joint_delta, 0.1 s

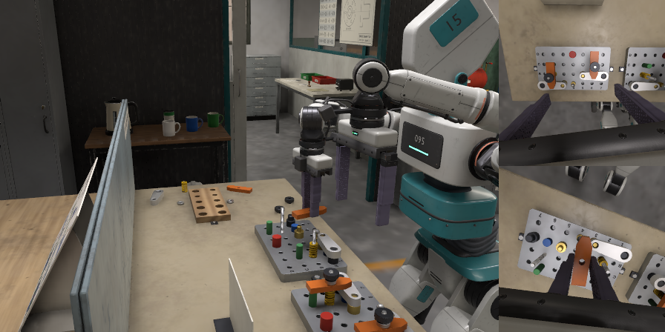R joints 101 0 -87 66 -81 98 54, 488 41 983, -2 0 -100, -21 98 0, 30. L joints 134 44 -118 69 -63 105 -150, 499 360 1126, 0 0 -100, 17 -99 0, 128. Torso joints 315. Base. Camera 890 1137 1476, -20 -93 -30, -98 21 0

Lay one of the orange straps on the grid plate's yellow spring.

R512395496361497498551470 L500500500501501500501500 B500500500
